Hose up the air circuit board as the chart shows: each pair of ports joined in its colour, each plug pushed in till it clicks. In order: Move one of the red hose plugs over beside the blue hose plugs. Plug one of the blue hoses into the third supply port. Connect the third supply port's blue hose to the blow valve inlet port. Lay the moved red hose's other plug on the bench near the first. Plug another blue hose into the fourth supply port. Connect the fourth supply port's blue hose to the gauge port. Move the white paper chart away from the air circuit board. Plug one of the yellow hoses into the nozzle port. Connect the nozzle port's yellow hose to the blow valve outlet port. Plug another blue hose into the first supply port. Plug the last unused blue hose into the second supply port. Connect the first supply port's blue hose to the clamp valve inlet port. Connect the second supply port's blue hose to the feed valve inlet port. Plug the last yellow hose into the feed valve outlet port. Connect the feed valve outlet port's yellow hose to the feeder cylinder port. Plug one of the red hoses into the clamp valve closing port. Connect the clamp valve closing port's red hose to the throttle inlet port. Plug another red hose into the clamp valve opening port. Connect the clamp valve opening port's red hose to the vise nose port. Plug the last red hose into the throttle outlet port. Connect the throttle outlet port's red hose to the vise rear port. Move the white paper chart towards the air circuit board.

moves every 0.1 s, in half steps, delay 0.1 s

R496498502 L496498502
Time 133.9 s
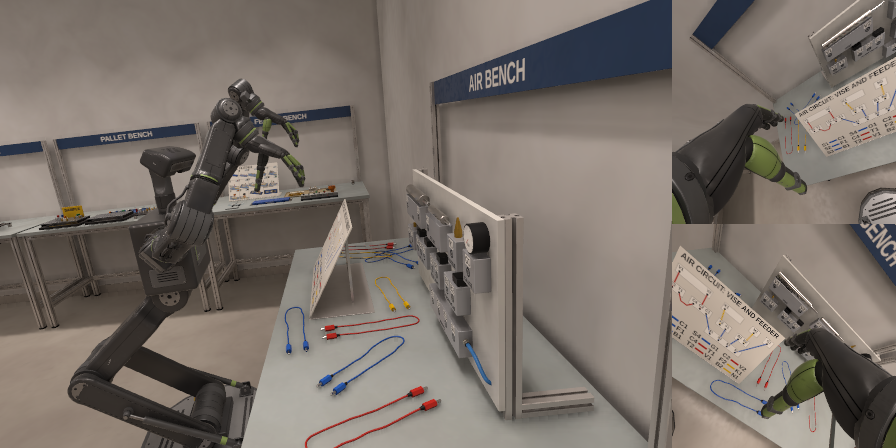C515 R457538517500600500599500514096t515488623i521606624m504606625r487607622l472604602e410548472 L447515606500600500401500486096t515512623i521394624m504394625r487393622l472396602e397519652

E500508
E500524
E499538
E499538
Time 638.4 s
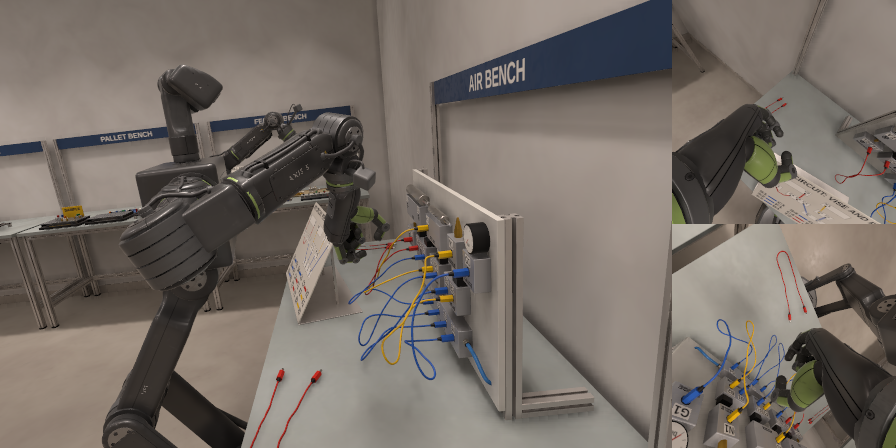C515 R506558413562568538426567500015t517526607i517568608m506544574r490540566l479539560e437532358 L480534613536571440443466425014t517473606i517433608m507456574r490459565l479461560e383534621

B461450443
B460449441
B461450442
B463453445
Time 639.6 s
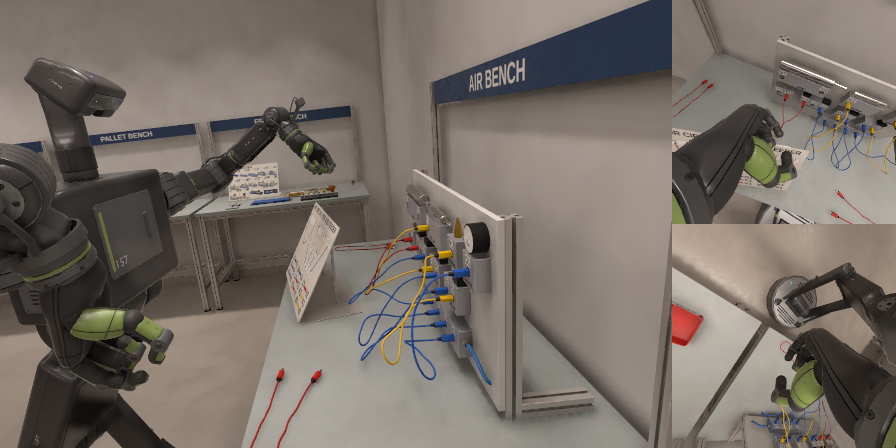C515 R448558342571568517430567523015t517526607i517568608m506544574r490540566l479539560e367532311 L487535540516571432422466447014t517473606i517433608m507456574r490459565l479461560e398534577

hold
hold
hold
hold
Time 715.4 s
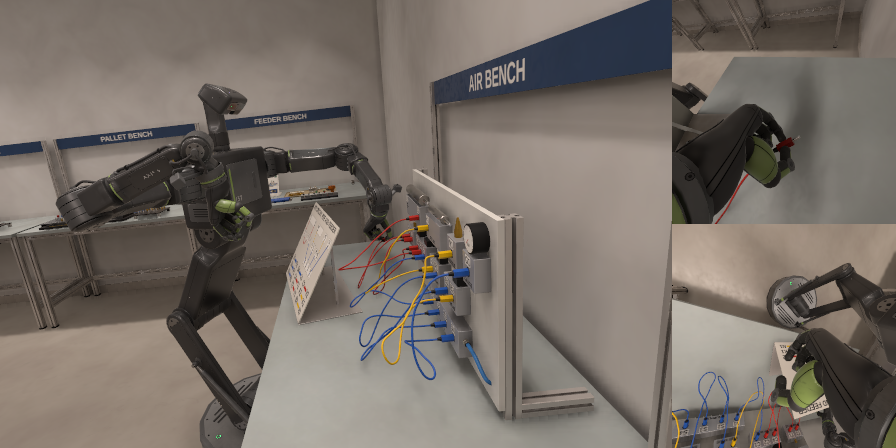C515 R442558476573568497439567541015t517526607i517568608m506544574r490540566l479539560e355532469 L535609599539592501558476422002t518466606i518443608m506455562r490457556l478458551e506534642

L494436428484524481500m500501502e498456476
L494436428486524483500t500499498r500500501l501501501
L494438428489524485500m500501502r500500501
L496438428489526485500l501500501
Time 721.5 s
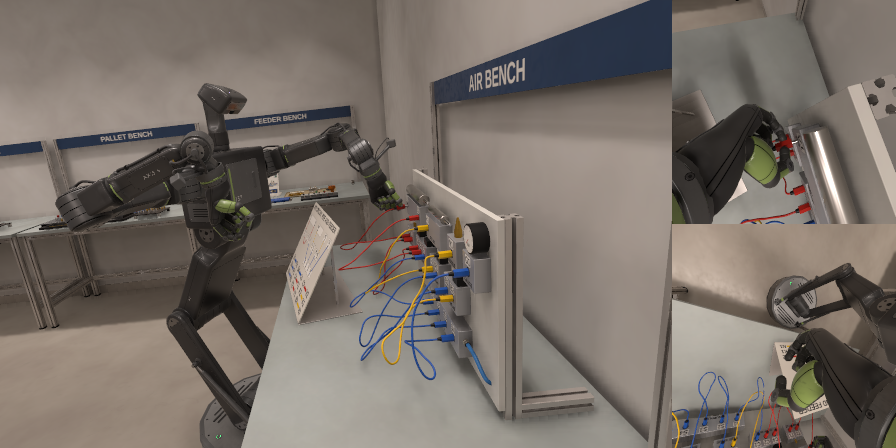C515 R442558476573568497439567541015t517526607i517568608m506544574r490540566l479539560e355532469 L545571556552570452501443418002t517466606i519443609m506455563r490457556l478458551e503516629

L506492503t504483489i504519486
L508492503t504480487i505521484
L512494503t504478486i506523483m500500499r499499499l500499500
L514494503m500499499
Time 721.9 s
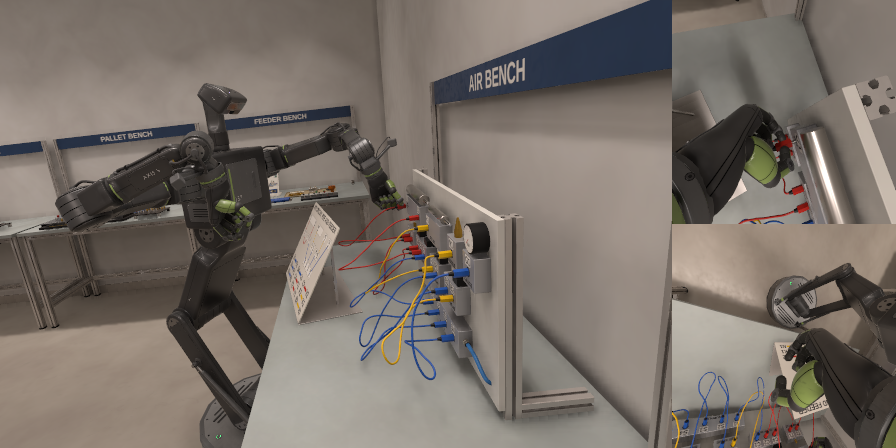C515 R441558476573568497439567541015t517526607i517568608m506544574r490540566l479539560e355532469 L546571555552571452501443418001t517465605i518443609m506456564r490458557l478459552e503516629

L514492503
L516492505
hold
hold
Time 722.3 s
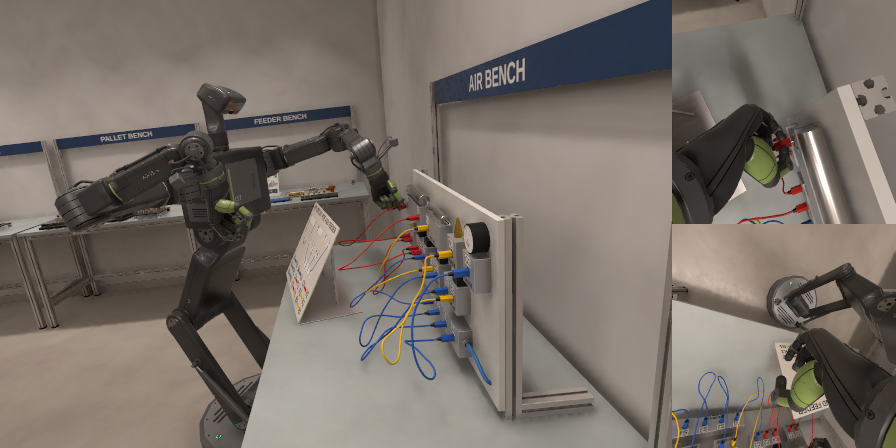C515 R441558476573568497439567541015t517526607i517568608m506544574r490540566l479539560e355532468 L546571555552571452501443418001t517464605i518442610m506455563r489457556l478458551e503516628

hold
L509492505
L505492506
L507492505
L510492505
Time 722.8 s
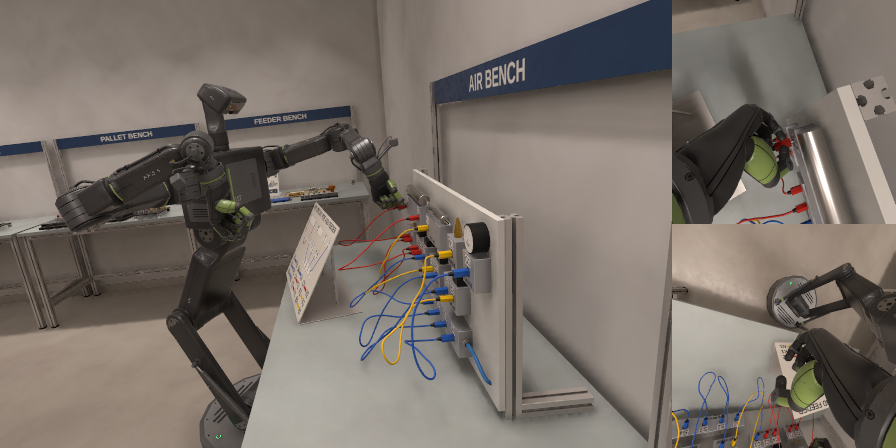C515 R442558476573568497439567541015t517526607i517568608m506544574r490540566l479539560e355532468 L546571555552571452501443418001t517465605i518442610m506455563r489457556l478458551e503516628

L513492507
L517492507
L519492506
hold
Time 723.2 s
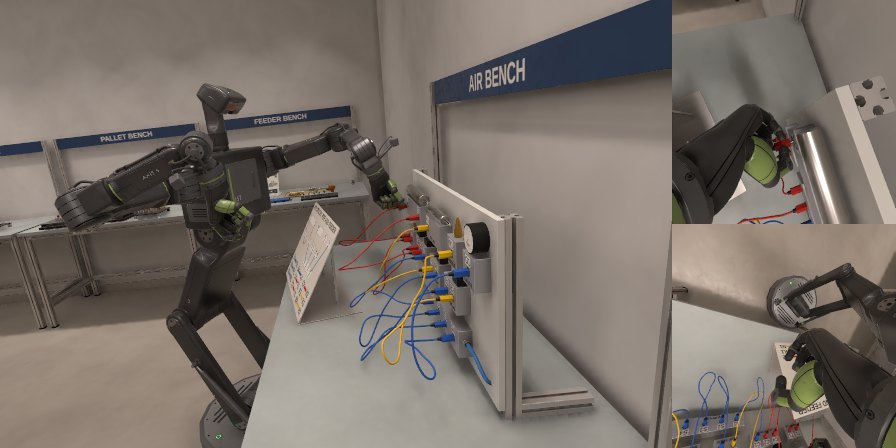C515 R441558476573568497439567541015t517526607i517568608m506544574r490540566l479539560e355532468 L547571555552571452501443418001t516464605i518442610m506455563r489457556l478458551e503516628

L514492505t505480488i506525481
hold
hold
hold
hold
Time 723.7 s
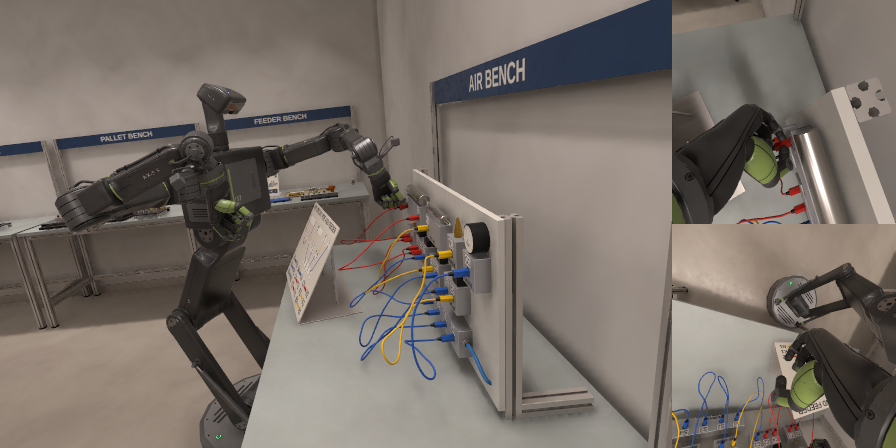C515 R441558476573568497439567541015t517526607i517568608m506544574r490540566l479539560e355532468 L547571555552571452501443418001t516464605i518442610m506455563r489457556l478458551e503516628

hold
hold
hold
L508496503t504486492i504519487
L502498504t501496498i501506497
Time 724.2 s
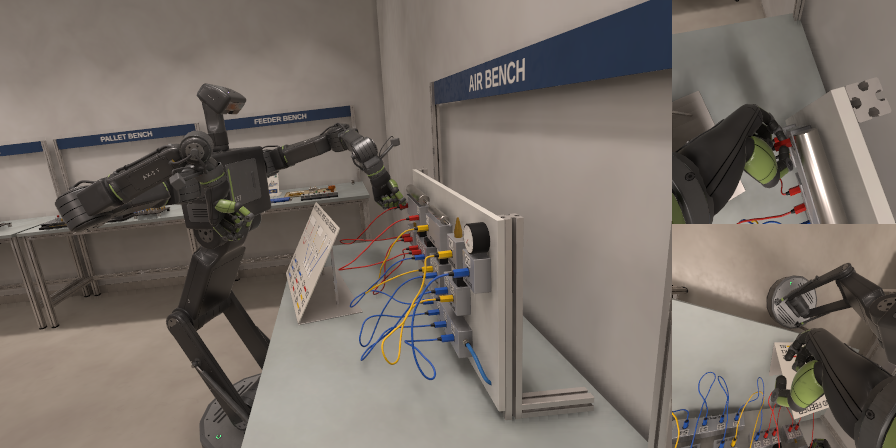C515 R441558476573568497439567541015t517526607i517568608m506544574r490540566l479539560e355532468 L548571555552571452501443418001t516465605i518442610m506455563r489457556l478458551e503516628

L490500501t500501500i500499500
L476502500t500503500i500496500
L464504497t499505500i499493500m500500501r500500501
L464504499t499509500i499491498m500501505r500500503l500501501
